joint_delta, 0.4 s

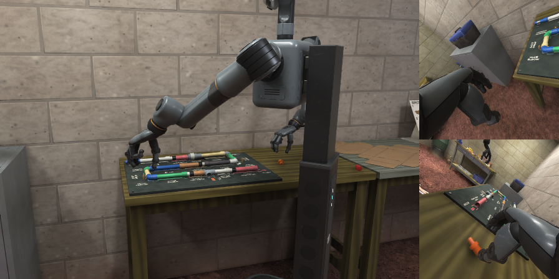R joints 2 110 -97 129 52 38 -21, 141 -344 77, 8 18 -98, 63 76 19, 51, tips 17 14 124, 27 81 125, 6 82 124, -13 40 66. L joints -60 82 18 128 31 -31 57, 385 456 184, 0 1 -100, -99 -14 0, 56, tips 16 -11 123, 27 -83 124, 6 -83 124, -13 -40 67. Torso joints 781. Base. Camera -360 1380 543, 46 -86 -23, -88 -47 0

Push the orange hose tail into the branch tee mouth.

R507501530454250465631501t500499500i500500500m500499500r500500500 L500500500500500500500501t500500500i500500500m500500500r500500500
